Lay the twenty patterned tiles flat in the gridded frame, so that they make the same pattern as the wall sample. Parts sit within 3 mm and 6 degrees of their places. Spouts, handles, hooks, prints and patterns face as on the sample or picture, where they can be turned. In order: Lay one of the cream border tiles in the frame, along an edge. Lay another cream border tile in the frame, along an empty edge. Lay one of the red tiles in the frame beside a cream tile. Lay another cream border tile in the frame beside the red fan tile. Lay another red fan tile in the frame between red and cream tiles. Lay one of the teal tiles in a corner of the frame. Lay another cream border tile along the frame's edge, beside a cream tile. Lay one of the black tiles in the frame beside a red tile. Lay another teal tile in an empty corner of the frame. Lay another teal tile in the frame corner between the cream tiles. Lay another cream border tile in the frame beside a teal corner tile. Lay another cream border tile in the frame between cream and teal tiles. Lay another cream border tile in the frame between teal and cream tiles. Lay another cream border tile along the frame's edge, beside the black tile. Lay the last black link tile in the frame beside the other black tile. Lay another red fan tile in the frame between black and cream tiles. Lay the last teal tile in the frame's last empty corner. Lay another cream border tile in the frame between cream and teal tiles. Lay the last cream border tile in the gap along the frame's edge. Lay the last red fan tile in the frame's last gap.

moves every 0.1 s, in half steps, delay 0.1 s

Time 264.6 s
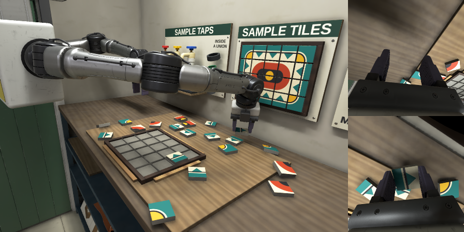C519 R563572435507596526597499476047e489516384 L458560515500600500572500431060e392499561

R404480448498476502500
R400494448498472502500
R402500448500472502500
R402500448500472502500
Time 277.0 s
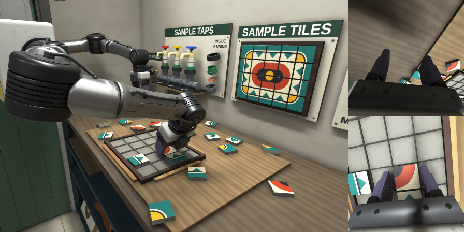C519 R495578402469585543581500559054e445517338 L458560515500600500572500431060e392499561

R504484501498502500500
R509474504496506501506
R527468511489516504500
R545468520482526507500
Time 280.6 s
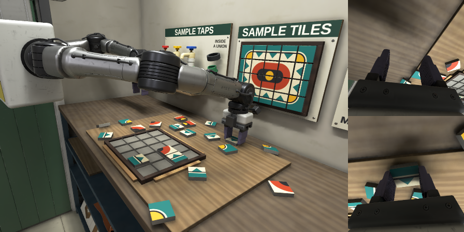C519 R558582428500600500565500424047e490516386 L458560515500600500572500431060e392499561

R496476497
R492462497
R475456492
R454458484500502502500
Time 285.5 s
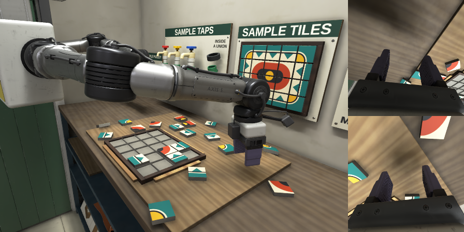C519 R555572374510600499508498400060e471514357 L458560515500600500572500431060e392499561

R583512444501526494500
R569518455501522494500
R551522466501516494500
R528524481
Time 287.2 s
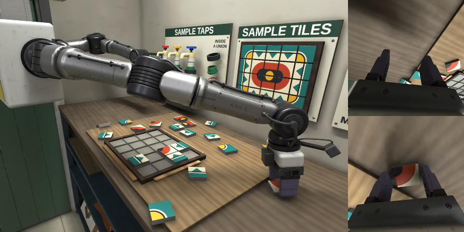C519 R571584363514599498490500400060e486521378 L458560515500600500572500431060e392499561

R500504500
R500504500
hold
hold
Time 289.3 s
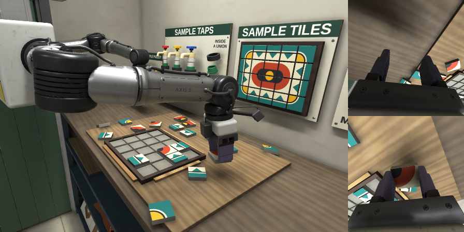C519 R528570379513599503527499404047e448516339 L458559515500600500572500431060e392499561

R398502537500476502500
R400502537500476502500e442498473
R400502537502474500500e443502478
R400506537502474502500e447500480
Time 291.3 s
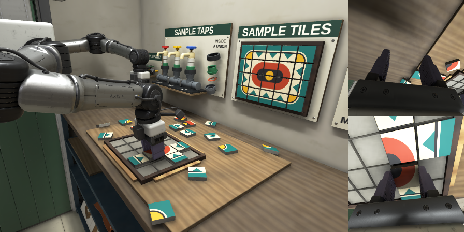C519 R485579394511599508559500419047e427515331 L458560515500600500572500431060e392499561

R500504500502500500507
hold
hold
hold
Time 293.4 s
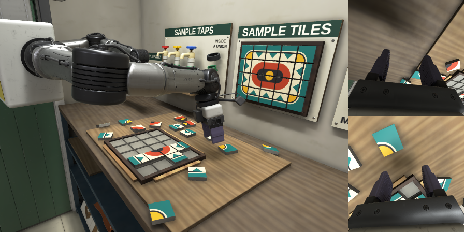C519 R540570404524596488512485402060e471514357 L458560515500600500572500431060e392499561

R626500522495532483500
R627502527495532483500
R627508529497530483500
R616514531497524485500e562504621
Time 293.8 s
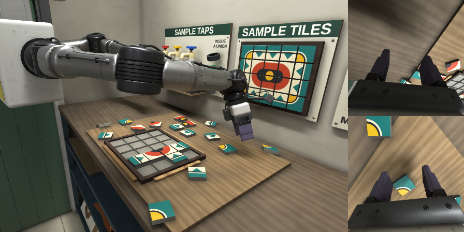C519 R566570410530593479487482403060e486514378 L458560515500600500572500431060e392499561

R596518529498518489500
R563516523497510491500
R534518514499504496500
hold
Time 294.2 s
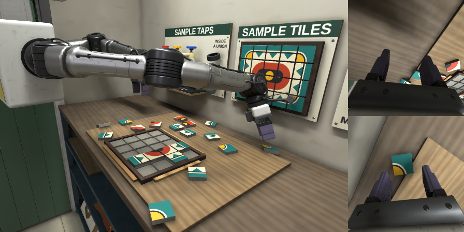C519 R583573416533591474475482405060e494516398 L458559516500600500572500431060e392499561

R504504499
hold
hold
R504510499
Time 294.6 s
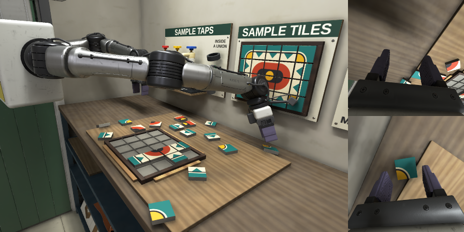C519 R584574416534591474474482405060e494517399 L458560515500600500572500431060e392499561

R509520495498500498500
R511524494
R510522492
R507520493
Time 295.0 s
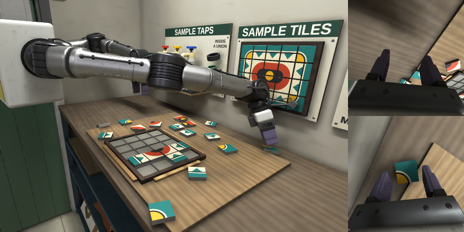C519 R586578415535590473474482405060e495519402 L458560515500600500572500431060e392499561

R505516497
R502510500
R500506500500500500479
R500504498
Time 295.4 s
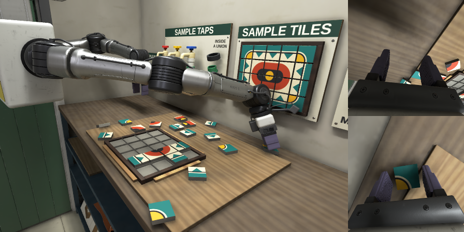C519 R587581414535590474474482405060e495521403 L458560515500600500572500431060e392499561

hold
R500502500
hold
hold
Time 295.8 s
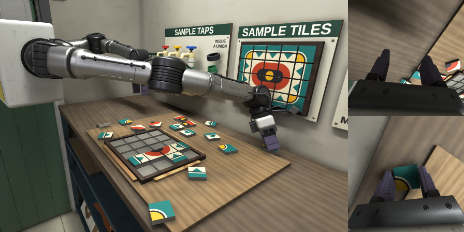C519 R587582414535590473474482405047e495521403 L458560515500600500572500431060e392499561

R500500500
R500496500502500500492
R498488500
R489466494500498502500
R477448490499494504500
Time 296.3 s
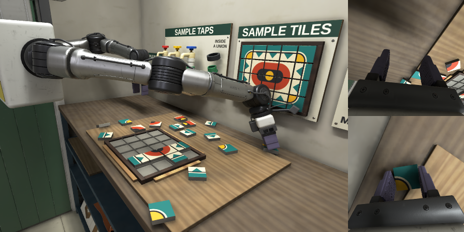C519 R587580414534590474474483405047e494519400 L458560516500600500572500431060e392499561

R457440492499484508500
R435442499499472516500
R417460510500456524500
R407480520501444529500
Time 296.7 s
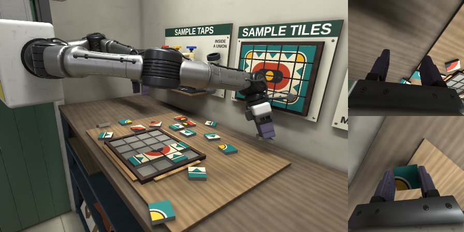C519 R576568413531593478491480402047e489513384 L458560515500600500572500431060e392499561

R404492526503438529500
R404498528505436529500
R405502530508434526500
R407504532510434524500
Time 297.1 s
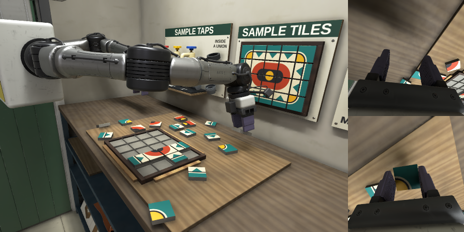C519 R556566418518598492538485409047e482513371 L458560515500600500572500431060e392499561

R405504530512432522500
R405504530513432519500
R405502530515432517500
R407500530518432515500
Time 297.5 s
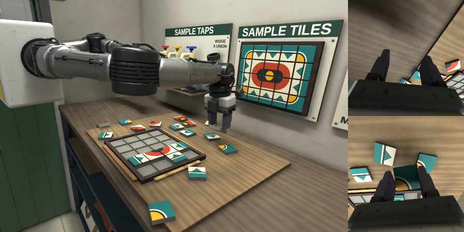C519 R536567424506600506577499436047e476513363 L458560515500600500572500431060e392499561

R407498530522434512500
R405500530523434508500
R405502530525434507500e473506471 Le500500502
R405502532528434505500e474510475
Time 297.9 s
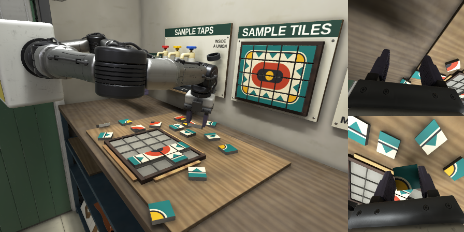C519 R517567430492598520597512481047e470513356 L458560515500600500572500431060e392499561

R407502532530436503500
R407506530530436501500
R410508529533438498500
R412512527535442496500
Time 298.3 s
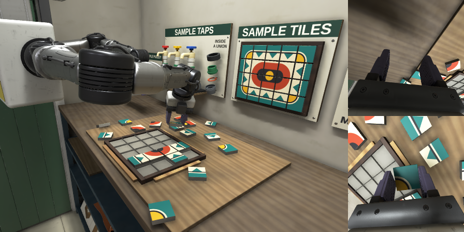C519 R497567437479592533595512529047e465515351 L458560515500600500572500431060e392499561

R427518522529454497500
R446524517523466498500
R472526511513480498500
R489522504506492499500
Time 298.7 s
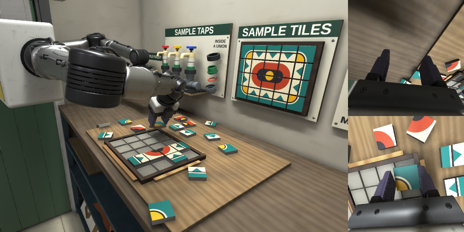C519 R483571441469585542582501558047e463515349 L458560515500600500572500431060e392499561

R498514500
hold
R500500500
hold
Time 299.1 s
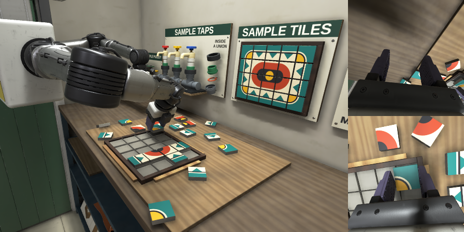C519 R482574441469585543581500559047e463515350 L458560515500600500572500431060e392499561

R500500500
R500508500
R500514500
R502516502
R502514502
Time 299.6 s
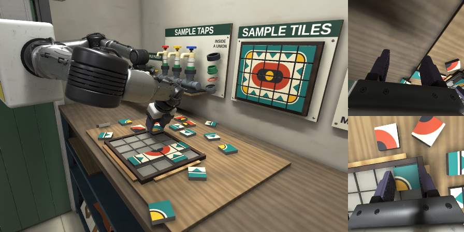C519 R482576441469585543581500559047e464515350 L458560515500600500572500431060e392499561

R502510502
R500506500500500500510
R500504500500500500507
hold
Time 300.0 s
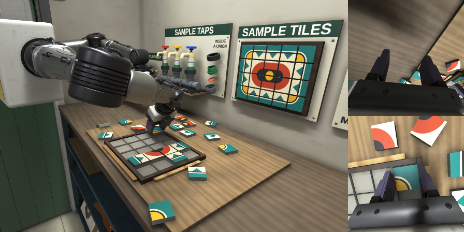C519 R482578442469585543581500559047e464515351 L458560515500600500572500431060e392499561

hold
hold
R500500500
hold
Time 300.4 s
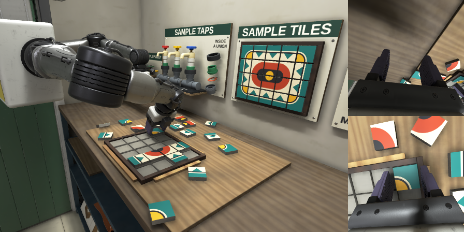C519 R482578442469585543581500559054e465515351 L458560515500600500572500431060e392499561

R500498500
R500494500
R504484501498502500500
R509474504498504500506
R526470515496514499500
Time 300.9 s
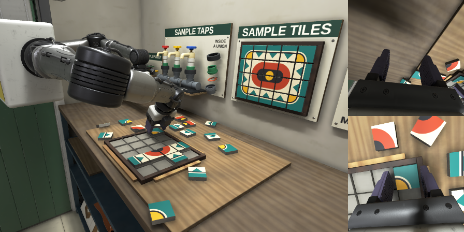C519 R483576442469585542581500558054e464515351 L458560515500600500572500431060e392499561

R548472527492524499500
R574482542488536498500
R593490551486546498500
R600498556486550498500
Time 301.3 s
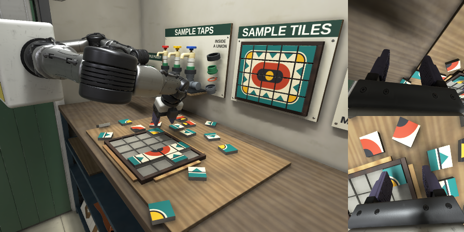C519 R495571448479588542591502540060e472514358 L458560515500600500572500431060e392499561

R602502555488552498500
R602502555492554497500
R604502555495554495500e547492569 Le500502500
R607506560497552495500e547490577
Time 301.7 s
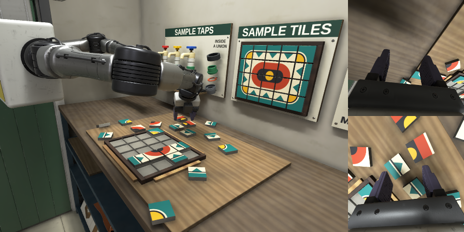C519 R516571460496591540600503503060e483513372 L458560515500600500572500431060e392499561

R609510562499550496500e546492583
R600518556501542496500e539498580
R585522550501532496500
R557524533501518496500
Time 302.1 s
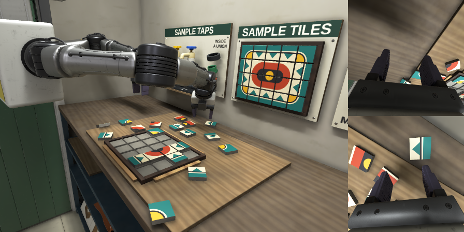C519 R538573472511592539596501471060e491513389 L458559516500600500572500431060e392499561

R531522520500508498500
hold
R502506500
hold
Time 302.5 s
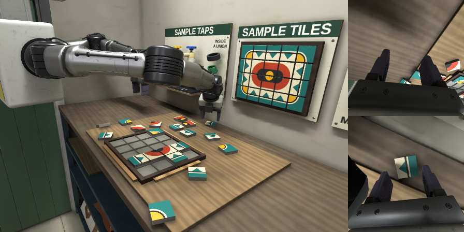C519 R544577476514591538594500465060e493514393 L458560515500600500572500431060e392499561

hold
R503510505
R505518509500498498500
R504522511
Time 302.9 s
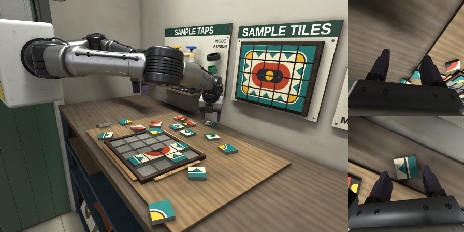C519 R544579477514591538594500466060e493514394 L458560515500600500572500431060e392499561

R504522511
R503520507
R503514505
R502510502
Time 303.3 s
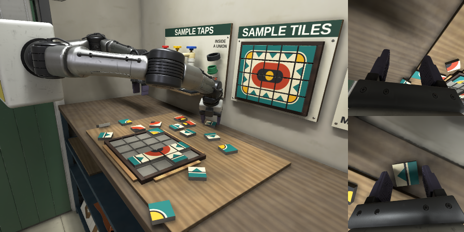C519 R545583478515591538594499466060e494516397 L458560515500600500572500431060e392499561

R500506502500500500479
R500504500
hold
R500502498
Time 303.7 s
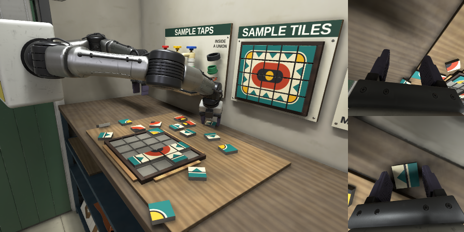C519 R545584479515591538594499466051e494516397 L458560515500600500572500431060e392499561

hold
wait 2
R498496500500500500492
R496488497
R489468492
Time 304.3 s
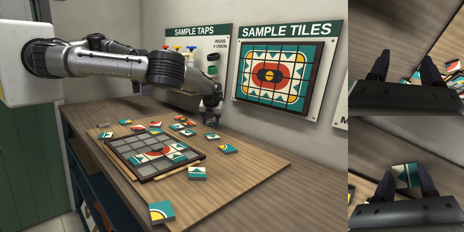C519 R545583478515591538594499466047e494516397 L458560515500600500572500431060e392499561

R479448480498496500500
R461440458498486502500
R442442435496474501500
R430462414494462501500
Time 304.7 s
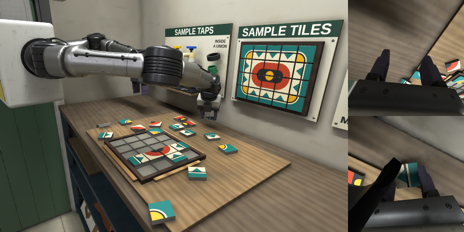C519 R539573472512592538596499472047e489513385 L458559516500600500572500431060e392499561

R422482403494454501500
R419494398495448503500
R419498396497446504500
R421500397500446502500
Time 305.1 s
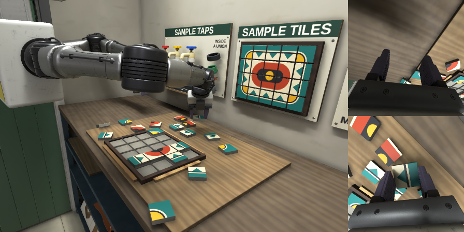C519 R523569452499593536600499505047e478513365 L458560515500600500572500431060e392499561

R423504397502446502500e429510420
R423506397504446503500e426514426 Le500504502
R426510404503450505500e426514434
R439516422506458503500e440510451 Le500494500
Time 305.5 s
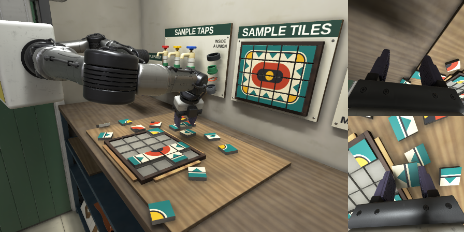C519 R506569430485593534591499542047e462516349 L458559515500600500572500431060e392500561

R456522441504468503500
R475520467502482502500
R490518486
R499510496500498500500
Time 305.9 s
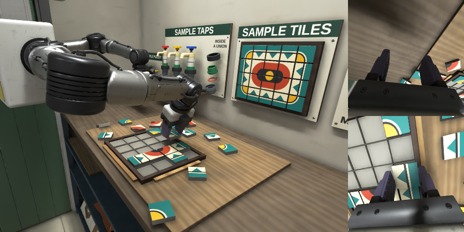C519 R498574420477592533581500559047e456516345 L458560515500600500572500431060e392499561

hold
hold
hold
R500508500
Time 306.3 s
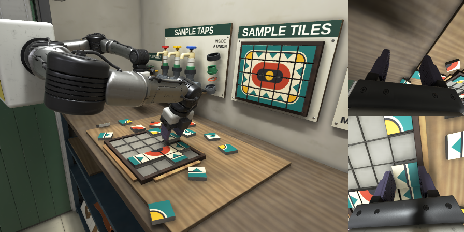C519 R498574420477592532581500559047e456516344 L458560515500600500572500431060e392499561

R500514500
R500516502
R502514502502502500500
R502510500
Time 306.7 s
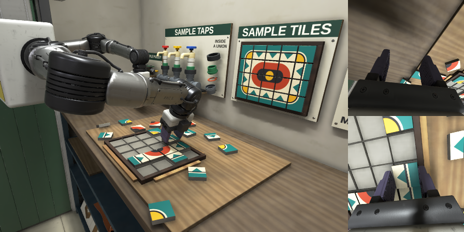C519 R498577420477592533581500559047e457516345 L458560515500600500572500431060e392499561

R502506500500500500510
R500504500500500500507
R500504500
hold
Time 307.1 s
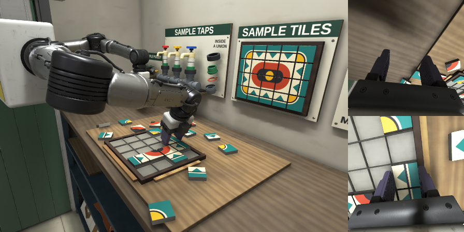C519 R498579420477591533581499558050e457516345 L458560515500600500572500431060e392499561

hold
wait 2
R500498500
R500494500
R502486502496500499500
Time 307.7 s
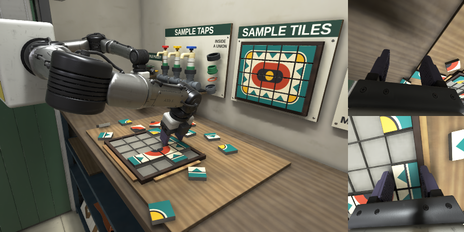C519 R498578420477591533581500558054e457516345 L458560515500600500572500431060e392499561

R503474507493500495506
R508454522478498484500
R512438535466498476500
R515432541461500471500
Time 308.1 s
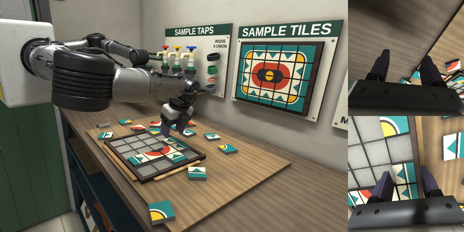C519 R500569424486597519581500559057e461515348 L458560515500600500572500431060e392499561

R515436539462500471500
R510454526475500481500
R502476511489500494500
R500492500496500499500
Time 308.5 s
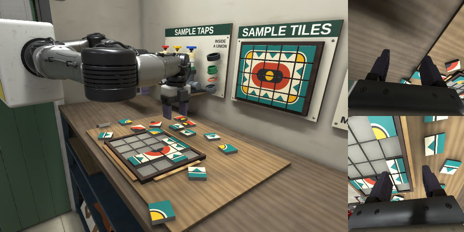C519 R502559429500600501581500559060e469513354 L458559516500600500572500431060e392499561

hold
hold
hold
B500500497
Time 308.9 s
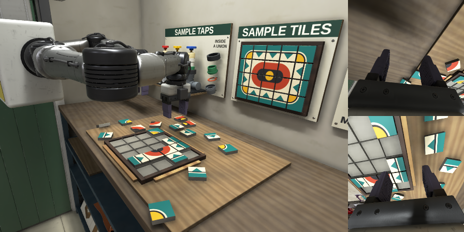C519 R502559429500600500581500559060e469513355 L458560515500600500572500431060e392499561

B500500490
B500500478
B500500466
R500500498 B500500454
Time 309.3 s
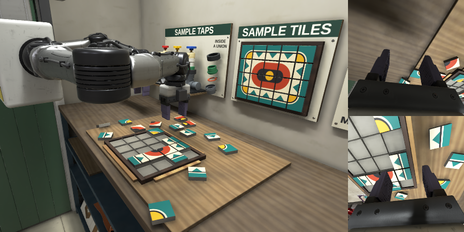C519 R500559421500600500584500554060e463513348 L461559509500600500568500427060e398499559

B500500445
B500500437
B500500430
B500500424
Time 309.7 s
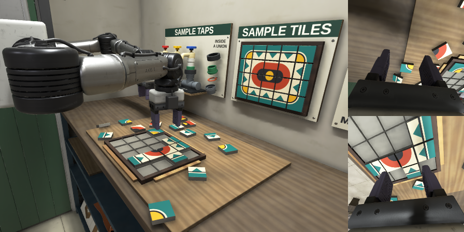C519 R492559395500600500592500538060e442513330 L469560489500600500554500416060e416499549

B500500421
B500500420
B500500420
B500500422
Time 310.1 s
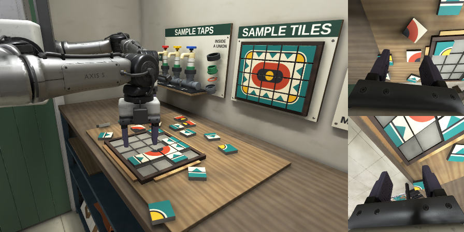C519 R474559365500600500599500516060e410513313 L474560461500600500532500405060e436499532

B500500426
B500499432
B500499439
B500500449
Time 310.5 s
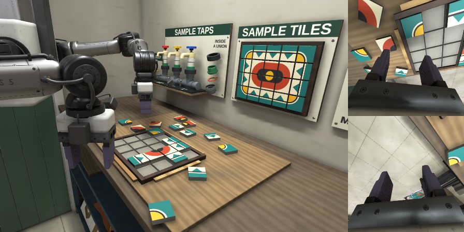C519 R453559342500600500600500495060e380513305 L473560436500600500512500401060e450499513

B500501459
B500500470
B500500481
hold
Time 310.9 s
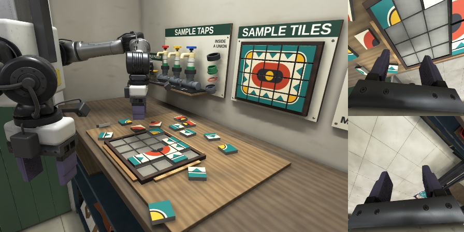C519 R441559333500600500599500486060e365513303 L470560425500600500503500400060e455499504

hold
hold
hold
hold
